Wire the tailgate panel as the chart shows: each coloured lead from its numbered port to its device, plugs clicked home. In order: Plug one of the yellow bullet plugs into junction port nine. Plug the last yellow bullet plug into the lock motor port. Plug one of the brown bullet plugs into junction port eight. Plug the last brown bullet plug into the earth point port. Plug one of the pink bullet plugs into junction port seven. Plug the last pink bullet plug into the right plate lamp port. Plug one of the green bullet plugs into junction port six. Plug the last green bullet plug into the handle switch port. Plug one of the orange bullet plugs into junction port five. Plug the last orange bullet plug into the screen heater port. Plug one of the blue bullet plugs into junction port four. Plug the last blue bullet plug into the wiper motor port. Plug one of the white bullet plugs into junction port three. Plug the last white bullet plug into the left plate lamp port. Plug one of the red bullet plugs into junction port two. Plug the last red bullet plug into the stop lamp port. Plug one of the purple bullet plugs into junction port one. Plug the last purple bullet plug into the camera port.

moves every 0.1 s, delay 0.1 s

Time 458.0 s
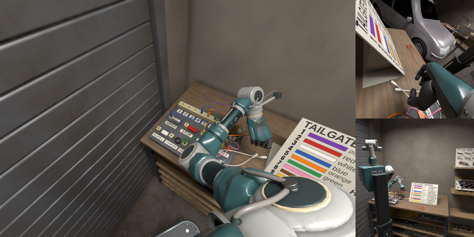C552 R597652335531595503512500401014t517527606i518568608m506544574r490540566l479539560e520619302 E475552

R515543501501524491500e520490519
R516542500500522494500
R515538498500519496500
R513532498500516498500
R509524498500512499500
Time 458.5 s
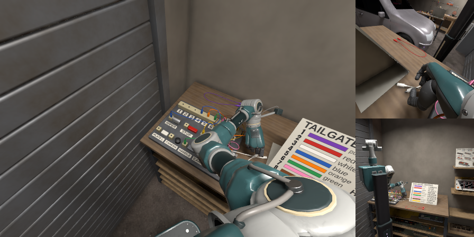C552 R605673335540591489475499403014t517527606i518568608m506544574r490540566l479539560e533615309 E475552

R506517499501509499500
R503511499501506499500
R502506498
R501502498500501500500
hold
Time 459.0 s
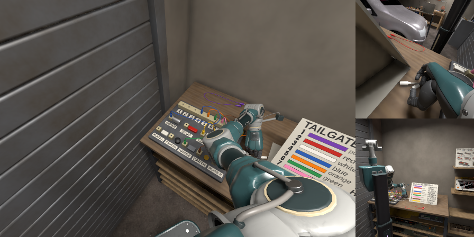C552 R607678335540590486466500406014t517527606i518568608m506544574r490540566l479539560e540614310 E475552

hold
R499499499
hold
hold
hold
R499499499
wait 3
R502502497501501502500
R505505495502502504500
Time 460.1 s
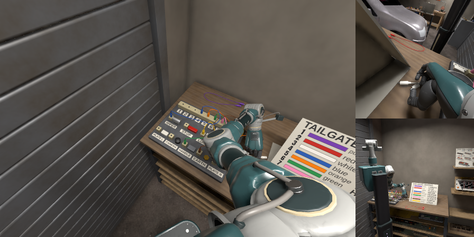C552 R607679335539591486466500406014t517527606i518568608m506544574r490540566l479539560e541614310 E475552

R508508493502502505500
R509510492503502506500
R509511492503502507500
R508511492503501507500
R507511493502501505500
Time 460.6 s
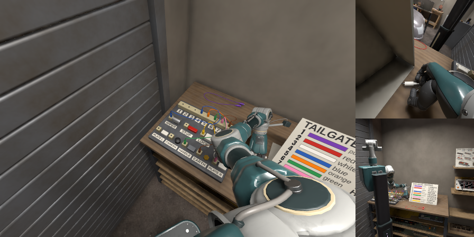C552 R611685332528595488463500407014t517527606i518568608m506544574r490540566l479539560e548614310 E475552

R505509494502500504500
R503507496502500503500
R501504497501500502500
R500504498
Rt500499501i499500501
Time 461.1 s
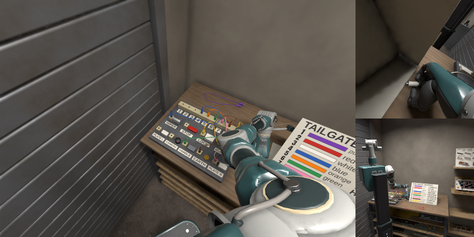C552 R613687331524597490462500408014t517527605i518568607m506544574r490540566l479539560e552614310 E475552

hold
R500503498
Rt501502501i500498501
R501502498t501504501i501496501
hold
R501501497i500496501
R501500497t500502501i500496501
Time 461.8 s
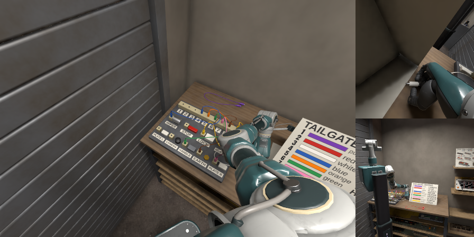C552 R614687330524597490462500407009t517530606i518564607m506543574r490540566l479539560e552614310 E475552

Ri500496500
Rt500502500i500495500
Rt500503500i500495500
Rt500503500i500495500
Rt501502499i501498499
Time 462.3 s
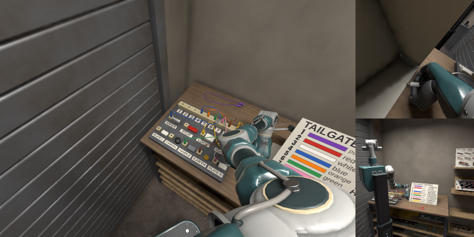C552 R614687330524597490462500407004t517532606i518558608m507543574r490540566l479539560e552614310 E475552

Rt501509496i502492495m500500497r500500498l500501498
Rt502515492i503487491r500500497l501500497
R498498499t502516492i503486491m500500497l501500497
R497495500500500499500t502517491i503485491m500500497r500500497l501500497
R496491503500499498500t501512494i502489495m500500497r500500497
